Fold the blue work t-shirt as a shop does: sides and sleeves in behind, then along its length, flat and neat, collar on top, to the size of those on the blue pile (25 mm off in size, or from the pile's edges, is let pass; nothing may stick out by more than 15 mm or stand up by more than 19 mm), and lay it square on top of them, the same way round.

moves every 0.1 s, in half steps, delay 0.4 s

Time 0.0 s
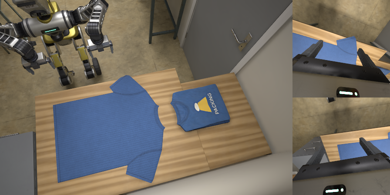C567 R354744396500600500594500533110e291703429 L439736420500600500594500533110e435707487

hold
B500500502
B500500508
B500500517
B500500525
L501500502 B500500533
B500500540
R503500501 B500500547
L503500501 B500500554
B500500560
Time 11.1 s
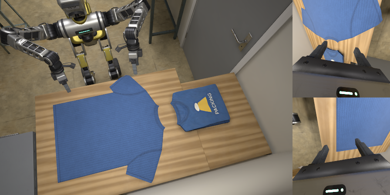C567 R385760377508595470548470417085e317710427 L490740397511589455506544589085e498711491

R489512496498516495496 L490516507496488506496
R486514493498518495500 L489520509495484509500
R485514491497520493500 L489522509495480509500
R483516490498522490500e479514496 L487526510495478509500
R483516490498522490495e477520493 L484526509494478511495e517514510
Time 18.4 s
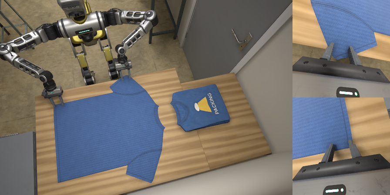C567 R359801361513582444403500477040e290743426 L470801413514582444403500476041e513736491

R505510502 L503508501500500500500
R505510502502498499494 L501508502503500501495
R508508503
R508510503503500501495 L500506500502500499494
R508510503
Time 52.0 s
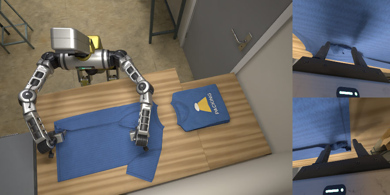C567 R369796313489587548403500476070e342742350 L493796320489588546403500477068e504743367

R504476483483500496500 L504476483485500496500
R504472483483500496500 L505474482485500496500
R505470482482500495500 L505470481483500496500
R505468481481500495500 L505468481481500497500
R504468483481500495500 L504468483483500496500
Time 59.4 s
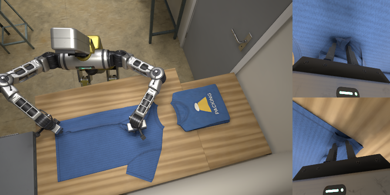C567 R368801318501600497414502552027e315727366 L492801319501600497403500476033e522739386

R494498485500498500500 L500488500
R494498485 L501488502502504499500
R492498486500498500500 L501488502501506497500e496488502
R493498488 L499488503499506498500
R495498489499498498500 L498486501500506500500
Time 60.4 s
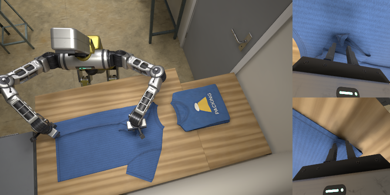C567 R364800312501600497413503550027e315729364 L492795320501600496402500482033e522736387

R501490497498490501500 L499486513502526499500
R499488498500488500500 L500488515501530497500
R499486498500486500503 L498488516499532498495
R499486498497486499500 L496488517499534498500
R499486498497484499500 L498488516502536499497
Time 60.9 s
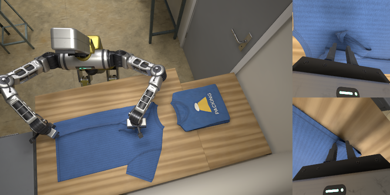C567 R364798310501600496410503544027e315729364 L492791322501600496400501499030e523736389

R499486498498484501500 L498490516502536499500
R499486498498484501500 L498494516501536497500
R500486500498484501500 L498496516499534498500
R500488500498484501500 L497496514500532500496e505496511
R502490499496486500500 L499498512502528499500
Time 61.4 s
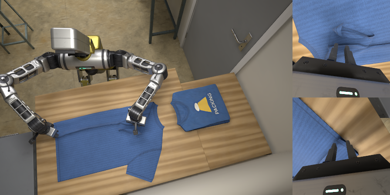C567 R364794310502600495405503531030e315728365 L492787326501600496405502530022e525736392

R502490499496486500500 L499500512502528499500
R503490501496486502500 L499502512502526499500
R504490505496486502503 L498502510500526500496
R504490505496486500500 L498500510500526500500
R505490502496484500500 L498500510502524499500
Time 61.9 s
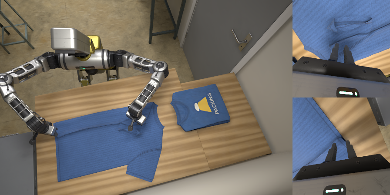C567 R364791310502600492401504517030e314727366 L491786330501600496418503558018e527736395

R506492504496486500500 L500502509502522499500
R507492506496486500500 L500502509502522499496
R507492506496486500500 L500502509502522499500
R506492504496488502500 L499504507502520499500
R506492504496488502500e501490506 L499504507500520500500
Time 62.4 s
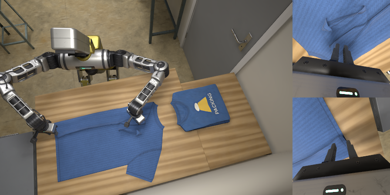C567 R365788310503599489400503504033e313727367 L491787332501600497433503574014e528737396

R509492505494488501500 L499502507500518500500
R509494505494488501500 L498502505502518499500
R506494504496488502500 L498504505503516501503
R504496505496490502500 L500506504503514501503
R507496506496490500503 L500506504500514500496
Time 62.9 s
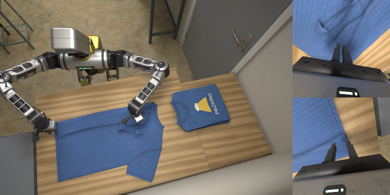C567 R367786312504599486400503491033e312726369 L490788335501600498450502586010e529738397

R506496504496492500500 L499504503500512500500
R503496503496492502500 L499504503502510499500
R503496503498494501500 L499502503502508499500
L501500502500504500500
L500500500
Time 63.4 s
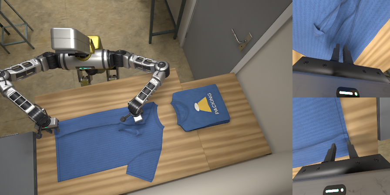C567 R369785313505598481402501481036e311725370 L490789336500600499463501593011e529739397

hold
hold
hold
L501506502
L501514502500502500500
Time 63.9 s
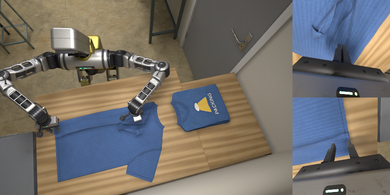C567 R369784314505598480403500477036e311725370 L490789337500600499468501595004e529740397

L502520499500504500500e501498502
L502522499500506500500
L501524502501506502500
L501526502501504502500
L502524499500504500500
L502522499500506500500
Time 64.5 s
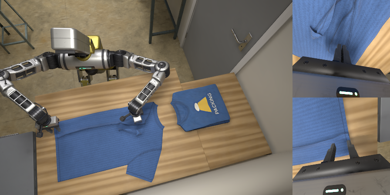C567 R369784314505598480403500477036e311724370 L490793337500600499471501596004e529740397

L501520502
L501516502500504500500
L500508500
hold
hold
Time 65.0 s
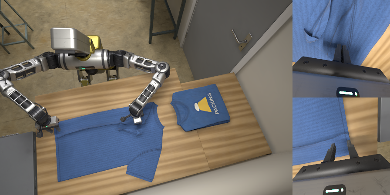C567 R369784314505598480403500477036e311724370 L490799337500600500475500597004e530742397

hold
L500502500
hold
hold
L500502500
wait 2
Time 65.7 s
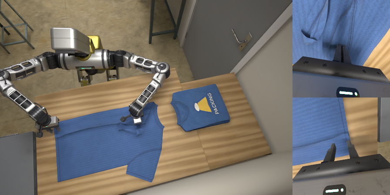C567 R369784314505598480403500477036e311724370 L490801337500600500476500597004e530743397

L500502500
L500502500500500500507
L501502497
L502504495500500500505
L501504493
L501504493500500500506
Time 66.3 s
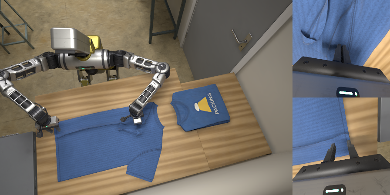C567 R369784314505598480403500477036e311724370 L490801337500600500476500597004e530743397

L503504492
L503504492500500500507
L502502490
L503502492500500500506
L503504492
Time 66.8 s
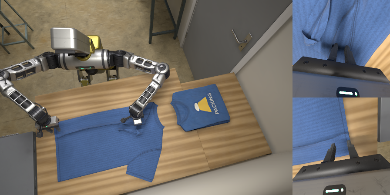C567 R369784314505598480403500477036e311724370 L491802335500600500476500597022e530743396

L501504493500500500506
L502502490
L502504490500500500507
L503504492
L503504492500498500507
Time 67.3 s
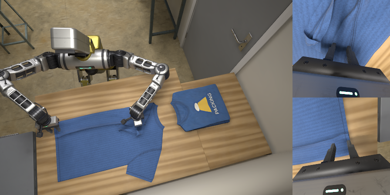C567 R369784314505598480403500477036e311724370 L491802333500600500477500597040e529743395

L503504492
L503502492500500500506
L503504492
L501504493500500500507
L500502491
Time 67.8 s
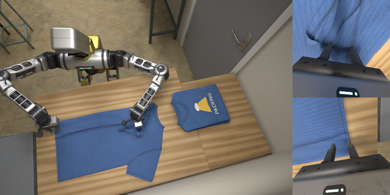C567 R369784314505598480403500477036e311724370 L492802332500600500476500597053e528743394

L502504490500500500506
L503504492
L503502492500500500506
L502502490
L501502493499500498507
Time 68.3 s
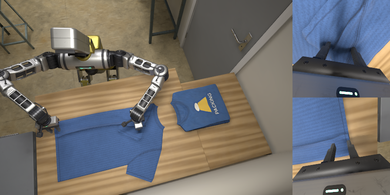C567 R369784314505598480403500477036e311724370 L492802330500600500476500597072e528742393

L503504492
L503502492500500500506
L502502490
L501502493500500500506
L501502493
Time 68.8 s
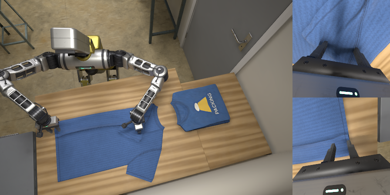C567 R369784314505598480403500477036e311724370 L493802328500600500476500597084e527742391

L503504492498500501506
L502504490
L503502492500500500507
L503502492
L501504493
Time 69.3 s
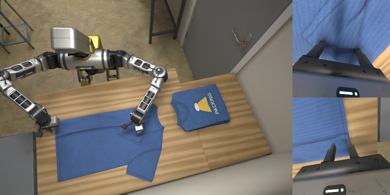C567 R369784314505598480403500477036e311724370 L493802326500600500476500597102e526742390

hold
hold
L501504497
hold
hold
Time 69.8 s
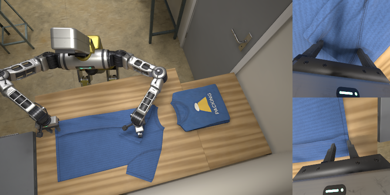C567 R369784314505598480403500477036e311724370 L494802324500600500476500597108e525742389

L501504502
L500504504
L501504506
L500504509
L499504512
L499504513
L500504515
L500504515
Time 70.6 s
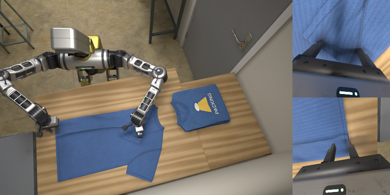C567 R369784314505598480403500477036e311724370 L493802325500600500476500597108e526742390

L500504515
L500504515
L498504516
L498504516
L498504516
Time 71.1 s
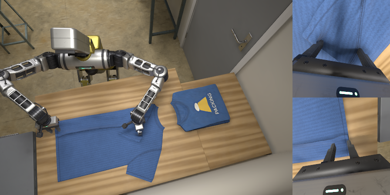C567 R369784314505598480403500477036e311724370 L493802328500600500476500597108e527743392

L498504516
L500504515
L500504515
L499504513
L499504513
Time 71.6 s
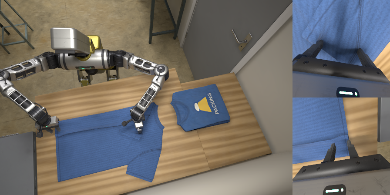C567 R369784314505598480403500477036e311724370 L493802331500600500476500597108e528743394

L500504511
L500504509
hold
L501504506
hold
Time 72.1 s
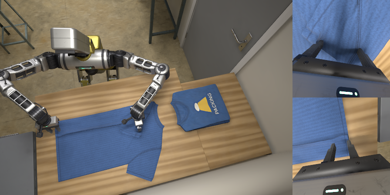C567 R369784314505598480403500477036e311724370 L492802334500600500476500597108e530744396

hold
L501498502
R501500497 L501494502
R502498495498500501500 L500490500500498500500
R502498495498500501503 L500486500
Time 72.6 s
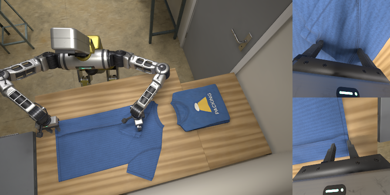C567 R369784314505598480403500477036e311724370 L492802335500600500476500597108e530744397

R502498495 L500484500
R502500495497500499500 L499484498500498500500
R501500493 L501486497500496500500
R500498491 L501484497497496499500
R502498490497500499500 L501484497497496499500
